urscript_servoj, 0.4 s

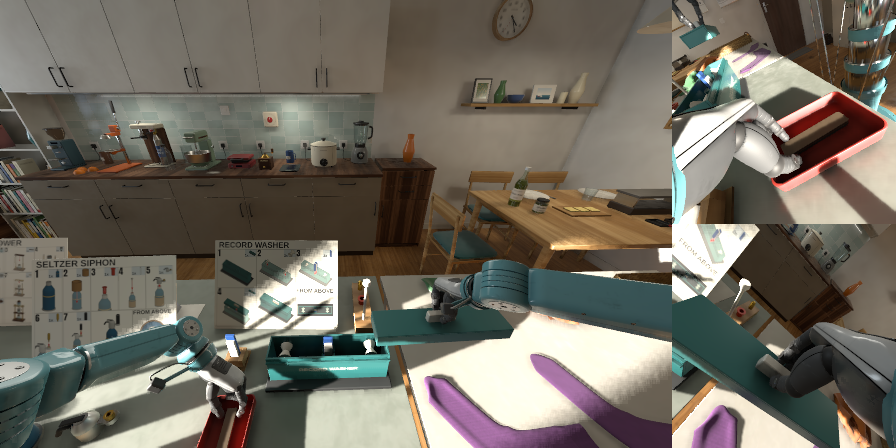R joints 94 60 -105 114 48 -58 69, 509 -273 225, 0 0 -100, 100 0 0, 11, tips 14 32 124, 21 58 125, 4 59 126. L joints 66 38 -102 55 134 -65 -88, 405 246 23, -34 0 -94, 1 100 0, 17, tips 17 -25 124, 15 -70 125, 7 -45 64. Torso joints 362. Base. Camera 141 -3 686, 87 -3 -48, -3 -100 0
servoj([1.6374, 1.0553, -1.8273, 1.9847, 0.8332, -1.0048, 1.1989]) # right
rq_move(226) # right
set_thumb([0.014, 0.032, 0.124]) # right
set_index([0.021, 0.058, 0.125]) # right
set_middle([0.004, 0.059, 0.126]) # right
servoj([1.1507, 0.6587, -1.7882, 0.9642, 2.3356, -1.1292, -1.5390]) # left
rq_move(210) # left
set_thumb([0.017, -0.025, 0.124]) # left
set_index([0.015, -0.070, 0.125]) # left
set_middle([0.007, -0.045, 0.064]) # left
set_torso([0.362])
set_base([0.000, 0.000, 0.0000])

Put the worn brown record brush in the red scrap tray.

servoj([1.6392, 1.0558, -1.8266, 1.9867, 0.8346, -1.0071, 1.1986]) # right
rq_move(255) # right
set_thumb([0.015, 0.048, 0.119]) # right
set_index([0.020, 0.048, 0.121]) # right
set_middle([0.004, 0.054, 0.123]) # right
servoj([1.2519, 0.8128, -1.7873, 1.2264, 2.3003, -1.0469, -1.3333]) # left
rq_move(190) # left
set_thumb([0.016, -0.020, 0.124]) # left
set_index([0.015, -0.073, 0.125]) # left
set_middle([0.007, -0.044, 0.073]) # left
